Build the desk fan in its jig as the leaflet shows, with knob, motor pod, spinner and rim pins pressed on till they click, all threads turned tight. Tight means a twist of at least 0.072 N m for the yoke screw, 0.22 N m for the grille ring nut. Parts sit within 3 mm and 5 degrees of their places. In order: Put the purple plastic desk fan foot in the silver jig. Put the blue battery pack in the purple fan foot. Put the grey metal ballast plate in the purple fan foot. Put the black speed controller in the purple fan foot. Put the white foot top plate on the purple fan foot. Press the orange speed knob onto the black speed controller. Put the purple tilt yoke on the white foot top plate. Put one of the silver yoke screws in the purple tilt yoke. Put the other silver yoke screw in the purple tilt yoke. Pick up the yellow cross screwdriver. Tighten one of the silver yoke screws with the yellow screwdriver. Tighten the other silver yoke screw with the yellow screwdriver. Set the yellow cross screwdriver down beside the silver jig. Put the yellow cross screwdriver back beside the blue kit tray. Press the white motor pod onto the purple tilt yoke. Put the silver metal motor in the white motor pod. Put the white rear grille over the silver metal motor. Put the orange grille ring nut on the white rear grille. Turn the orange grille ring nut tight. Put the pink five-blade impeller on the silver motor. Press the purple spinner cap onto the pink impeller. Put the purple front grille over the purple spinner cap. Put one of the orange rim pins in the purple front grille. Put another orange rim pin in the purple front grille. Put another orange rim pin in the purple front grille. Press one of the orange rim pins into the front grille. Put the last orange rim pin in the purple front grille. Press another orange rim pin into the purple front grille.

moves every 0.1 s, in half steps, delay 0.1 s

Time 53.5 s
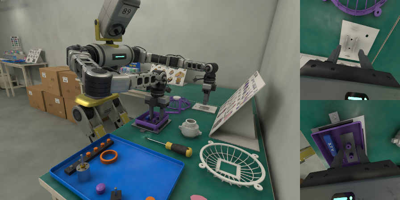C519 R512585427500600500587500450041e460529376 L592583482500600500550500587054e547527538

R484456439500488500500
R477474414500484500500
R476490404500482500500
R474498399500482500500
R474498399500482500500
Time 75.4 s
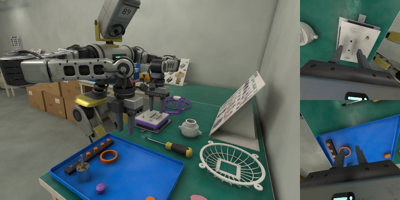C519 R483571367500600500587500450034e411520362 L511576427501600499413501550044e537526495

hold
L501500499
hold
B501500500
B506500500
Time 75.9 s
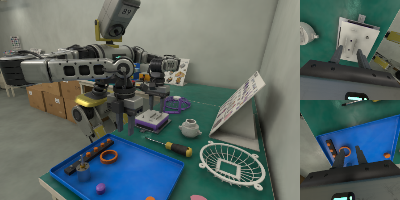C519 R483571367500600500587500450034e411520362 L512576427501600499413501550044e537525495

B514500500
B516500500
hold
hold
hold
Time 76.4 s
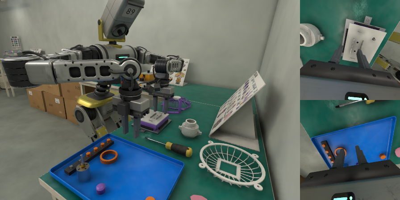C519 R487571364500600500587500450034e415520360 L516576425501600500413501550044e541525492

hold
hold
hold
R505502487500510500508 L505488512500496500500
R511506473500520500500 L515474527500492500500
